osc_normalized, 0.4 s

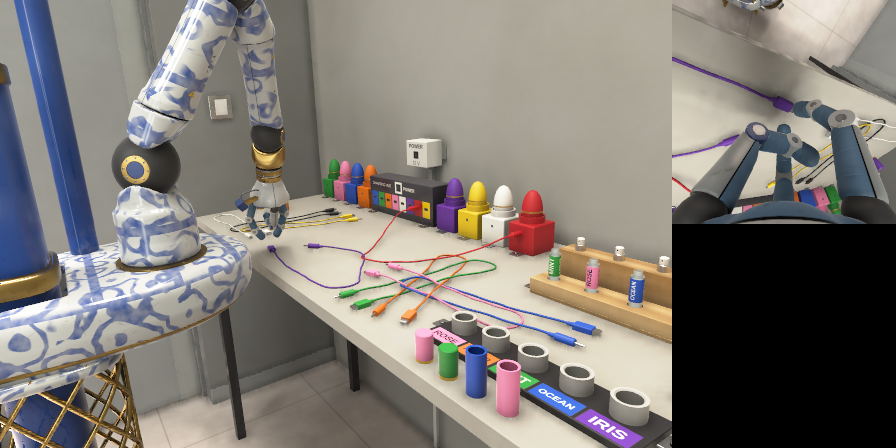R 335 160 43, 2 26 -97, 11 96 26, 30, tips 0 28 102, 18 10 147, -18 10 147. Base. Camera -71 -895 360, 47 84 -26, 86 -50 -7

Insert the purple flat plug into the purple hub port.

[0.009, -0.024, -0.127, -0.004, -0.008, -0.119, 0.58, 0.000, 0.000, 0.000, 0.000, 0.000, 0.000, 0.000, 0.000, 0.000, 0.000, 0.000, 0.000]
